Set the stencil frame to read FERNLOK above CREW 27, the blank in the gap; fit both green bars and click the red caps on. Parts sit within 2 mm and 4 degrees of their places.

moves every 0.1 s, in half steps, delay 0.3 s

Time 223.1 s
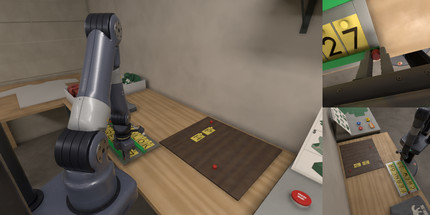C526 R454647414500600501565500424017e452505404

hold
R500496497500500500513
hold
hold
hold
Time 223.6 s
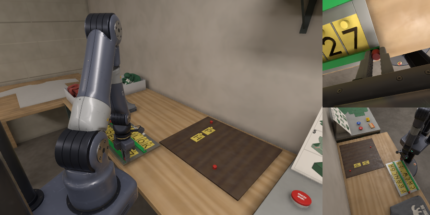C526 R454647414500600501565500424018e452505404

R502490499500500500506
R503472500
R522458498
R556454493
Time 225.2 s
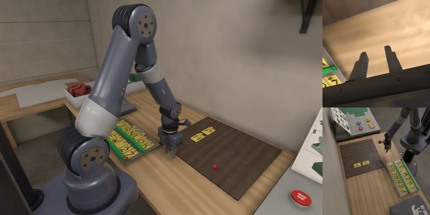C526 R511636409500600500565500424036e482502383

R607504489
R604506489
R601512488
R592522490
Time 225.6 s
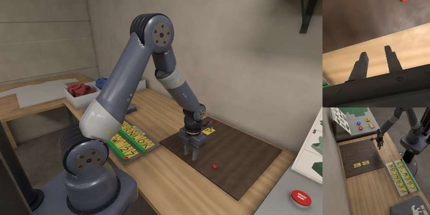C526 R534636406500600500565500424036e494508381

R573530492
R537534496
R513528497
R502512499
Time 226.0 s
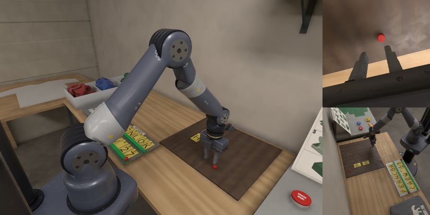C526 R554641405500600500565500424036e505518380

hold
hold
hold
hold
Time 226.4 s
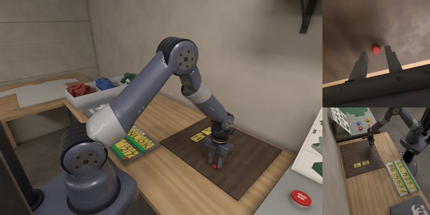C526 R556644404501600500565500424036e508521381

hold
R497498500
hold
R497498500
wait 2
R500508500
R502516499
R502520499
R502516499500498500500
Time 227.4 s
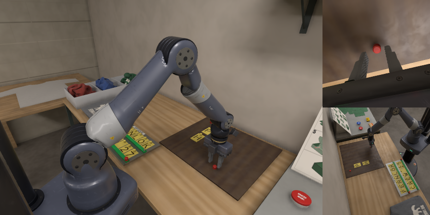C526 R556645405501600500565500424036e508521381

R500510500
R499502498
hold
R499498498500500500472
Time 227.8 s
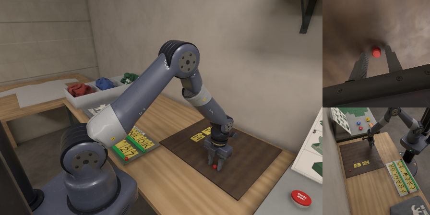C526 R556649405500600500565500424036e510524382

hold
hold
hold
hold
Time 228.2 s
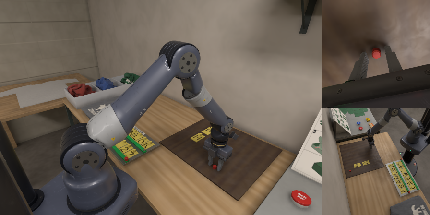C526 R556649404500600500565500424027e510524382

hold
R499496498
R499480498
R494462502
R469450509
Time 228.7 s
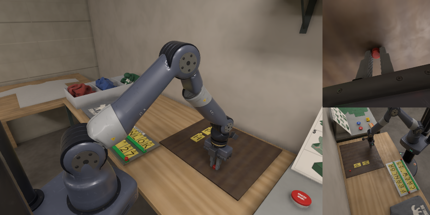C526 R556649404500600500565500424017e510524381

R441448519
R420460525
R410476528
R404488531
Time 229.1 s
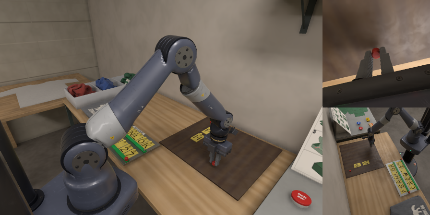C526 R552640406501600500565500424017e502515381

R401494530
R401498530
R403498532
R403498532
